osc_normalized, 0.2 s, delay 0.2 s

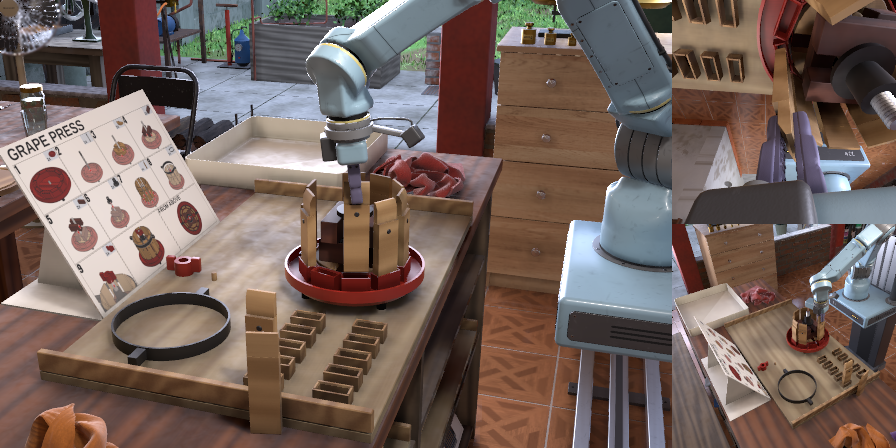R 486 198 205, -10 -3 -99, 31 -95 0, 8. Base. Camera 167 1302 621, 28 -88 -37, -95 -30 0

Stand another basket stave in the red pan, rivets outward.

[0.000, -0.001, -0.020, 0.000, 0.000, 0.000, 1.00, 0.000, 0.000, 0.000]
